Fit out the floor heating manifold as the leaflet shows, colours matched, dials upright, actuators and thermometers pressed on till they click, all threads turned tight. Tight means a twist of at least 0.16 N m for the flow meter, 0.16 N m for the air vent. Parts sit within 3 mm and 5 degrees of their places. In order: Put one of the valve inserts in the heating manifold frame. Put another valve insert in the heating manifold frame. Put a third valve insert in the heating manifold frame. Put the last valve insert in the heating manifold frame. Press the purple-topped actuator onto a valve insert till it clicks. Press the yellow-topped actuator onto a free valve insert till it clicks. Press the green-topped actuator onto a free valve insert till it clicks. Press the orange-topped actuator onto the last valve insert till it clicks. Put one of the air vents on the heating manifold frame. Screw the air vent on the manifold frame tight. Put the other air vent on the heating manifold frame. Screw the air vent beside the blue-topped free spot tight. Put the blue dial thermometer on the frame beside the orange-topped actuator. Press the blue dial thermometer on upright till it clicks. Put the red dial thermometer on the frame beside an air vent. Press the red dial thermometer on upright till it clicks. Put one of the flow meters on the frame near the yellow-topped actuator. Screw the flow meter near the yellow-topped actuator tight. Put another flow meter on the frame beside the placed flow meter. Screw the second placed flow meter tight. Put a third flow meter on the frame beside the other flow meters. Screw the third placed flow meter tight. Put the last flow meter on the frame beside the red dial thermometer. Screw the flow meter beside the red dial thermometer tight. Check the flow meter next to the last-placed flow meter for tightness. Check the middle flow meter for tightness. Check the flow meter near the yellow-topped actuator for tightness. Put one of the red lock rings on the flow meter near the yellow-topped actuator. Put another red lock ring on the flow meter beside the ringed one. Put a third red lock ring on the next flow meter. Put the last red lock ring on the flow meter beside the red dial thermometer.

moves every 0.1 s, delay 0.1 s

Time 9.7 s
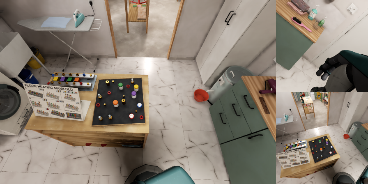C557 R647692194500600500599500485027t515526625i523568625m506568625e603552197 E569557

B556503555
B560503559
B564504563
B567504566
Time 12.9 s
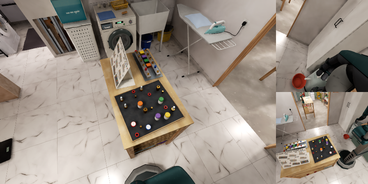C557 R647691194500600500599500485027t515526625i523568625m506568625e606552198 E569557

B540500492
B548500491
B555500491
B560499492
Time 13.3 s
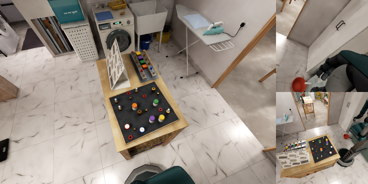C557 R647691194500600500599500485027t515526625i523568625m506568625e604552197 E569557

B566499492
B570499493
B572499495
B574498494
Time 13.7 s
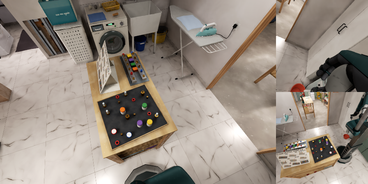C557 R647692194500600500599500485027t515526625i523568625m506568625e607552198 E569557

B575498496
B574498498
B573499500
B570499500
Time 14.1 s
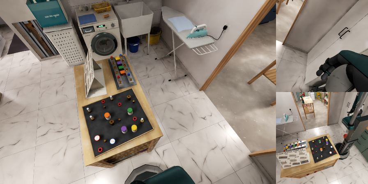C557 R646692194500600500599500485027t515526625i523568625m506568625e606552198 E569557

B566499500
B560499500
B555499501
B548499501
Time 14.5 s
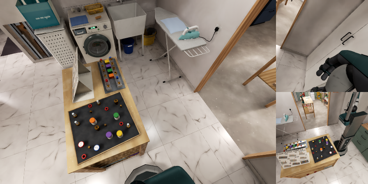C557 R646692194500600500599500485027t515526625i523568625m506568625e605552197 E569557

B541499501
B533499502
B525499502
B515499502
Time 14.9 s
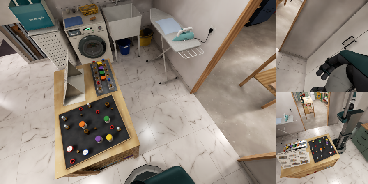C557 R646692194500600500599500485027t515526625i523568625m506568625e603552197 E569557

hold
hold
hold
hold
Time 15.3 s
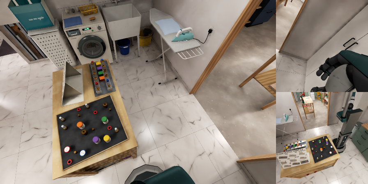C557 R647691194500600500599500485027t515526625i523568625m506568625e603552197 E569557

R501501500
hold
hold
hold
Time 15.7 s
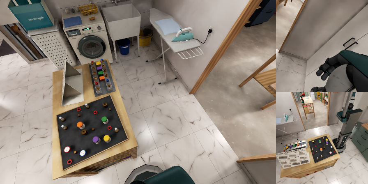C557 R646692194500600500599500485027t515526625i523568625m506568625e603552196 E569557

hold
hold
B503500500
B510500500
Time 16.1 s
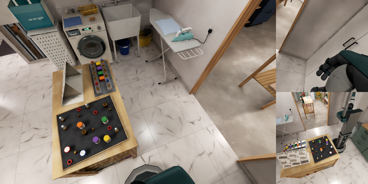C557 R646692194500600500599500485027t515526625i523568625m506568625e603552197 E569557

B522500501
B534500503
B545501506
B553501506
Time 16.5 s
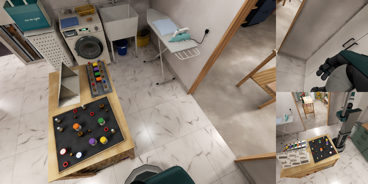C557 R646692194500600500599500485027t515526625i523568625m506568625e603552197 E569557

B561501504
B566501502
B569501502
B570501502
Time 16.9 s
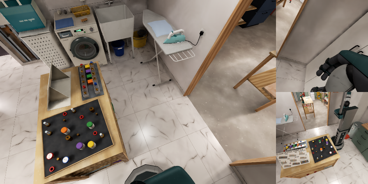C557 R647692194500600500599500485027t515526625i523568625m506568625e607552198 E569557

B569501501
B566501500
B560501499
B553501499
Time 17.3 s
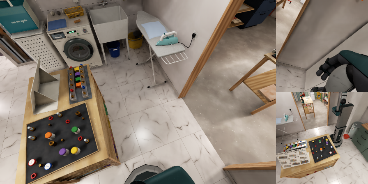C557 R646692194500600500599500485027t515526625i523568625m506568625e605552197 E569557

B544501498
B533500498
B522500498
B510500499
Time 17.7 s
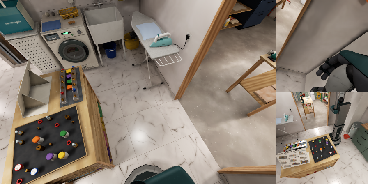C557 R646692194500600500599500485027t515526625i523568625m506568625e603552196 E569557

B503500502
B502500505
B505500510
B507501514
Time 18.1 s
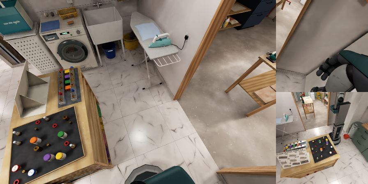C557 R647691194500600500599500485027t515526625i523568625m506568625e604552197 E569557

B510501518
B512501522
B514501526
B516501531
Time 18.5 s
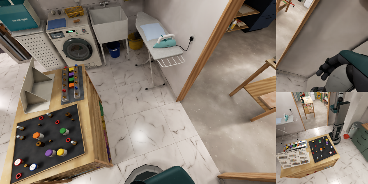C557 R647692194500600500599500485027t515526625i523568625m506568625e603552197 E569557

R501500501 B518501534
B520501538
B522501541
B525501546
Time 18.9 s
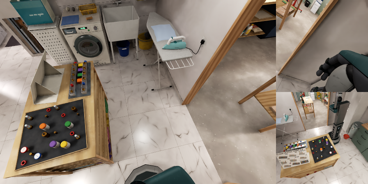C557 R647692194500600500599500485027t515526625i523568625m506568625e604552198 E569557

B527502549
B529502554
R500500501 B530502555
B531502558
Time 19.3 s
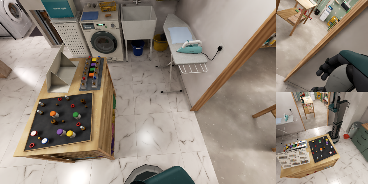C557 R647692194500600500599500485027t515526625i523568625m506568625e603552197 E569557

B533502562
B535503566
B537503569
B538503572
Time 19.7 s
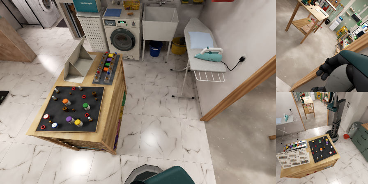C557 R646692194500600500599500485027t515526625i523568625m506568625e605552200 E569557

B539503573
B541503577
B542503579
B543504581
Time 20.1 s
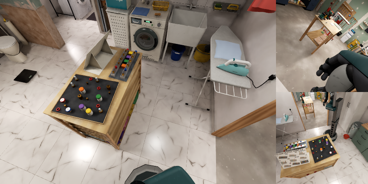C557 R646692194500600500599500485027t515526625i523568625m506568625e603552197 E569557

R500500501 B544504584
B545504585
B545504585
B546504588
